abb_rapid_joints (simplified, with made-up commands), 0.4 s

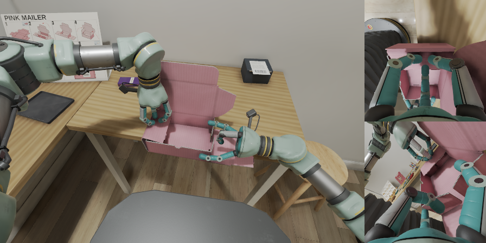R joints 28 39 -43 105 -68 47 -97, 452 -22 891, 13 99 -3, 16 -5 -98, 95, tips 0 27 97, 65 31 146, -59 33 150. L joints 93 35 -96 100 -120 103 60, 502 159 885, 0 0 -100, 90 44 0, 15, tips 0 15 145, 14 -8 145, -14 -8 145. Torso joints 306. Base. Head 8 48. Camera 102 11 1339, 66 9 -75, 14 -99 0
T_ROB_R: MoveAbsJ [28.2,38.7,-42.7,105.1,-68.4,47.4,-96.6], v10, fine, tool0;
T_ROB_R: g_MoveTo 95.2;
T_ROB_R: Set_thumb [0.0,26.8,97.0];
T_ROB_R: Set_index [65.2,31.2,146.4];
T_ROB_R: Set_middle [-58.9,33.4,150.3];
T_ROB_L: MoveAbsJ [93.1,34.5,-95.9,100.4,-120.5,103.1,59.8], v10, fine, tool0;
T_ROB_L: g_MoveTo 14.9;
T_ROB_L: Set_thumb [0.0,14.9,144.6];
T_ROB_L: Set_index [13.7,-8.0,145.0];
T_ROB_L: Set_middle [-13.5,-7.7,144.9];
Set_torso [306.0];
Set_base [0.0,0.0,0.0];
Set_head [8.0,48.1];

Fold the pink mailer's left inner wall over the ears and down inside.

T_ROB_R: MoveAbsJ [28.0,38.6,-43.0,104.3,-68.1,47.7,-95.9], v10, fine, tool0;
T_ROB_R: g_MoveTo 98.3;
T_ROB_R: Set_thumb [0.0,26.4,97.7];
T_ROB_R: Set_index [64.4,45.9,144.2];
T_ROB_R: Set_middle [-56.9,33.1,150.7];
T_ROB_L: MoveAbsJ [93.6,35.6,-95.9,101.0,-120.2,103.4,59.2], v20, fine, tool0;
T_ROB_L: g_MoveTo 42.0;
T_ROB_L: Set_thumb [0.0,31.2,146.8];
T_ROB_L: Set_index [23.9,-13.9,146.6];
T_ROB_L: Set_middle [-24.0,-13.8,146.0];
Set_base [-0.1,0.1,0.0];
